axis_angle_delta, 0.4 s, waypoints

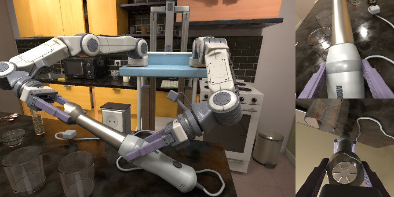R 852 -265 168, 16 90 -40, -98 9 -20, 60. L 883 -89 91, 4 -86 -50, -97 8 -21, 61. Camera 1246 -22 344, -95 -10 -29, -10 99 0

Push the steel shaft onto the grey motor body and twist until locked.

right position: -0.1 -0.4 0.2; rotation: -0.10 -0.96 0.25 0.2; gripper: 5.0
left position: 0.1 0.0 0.1; rotation: -0.73 -0.63 0.26 0.8; gripper: 5.1
